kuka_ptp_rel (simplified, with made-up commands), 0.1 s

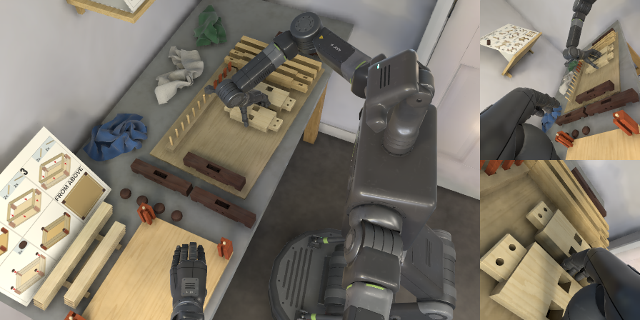R joints 89 45 -111 91 79 -104 148, 420 -350 32, -20 5 -98, -26 -97 0, 89, tips 15 -5 125, 21 99 126, 4 99 126, -13 99 122, -27 97 106. L joints 15 91 -8 103 148 -64 -79, 391 334 263, 24 -37 -90, -18 89 -41, 96, tips 15 12 123, 21 -106 124, 4 -106 125, -13 -107 122, -28 -104 102. Torso joints 288. Base. Camera 183 617 1223, 16 -53 -83, -97 -25 -3

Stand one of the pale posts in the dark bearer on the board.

R: GRIP(89.6)
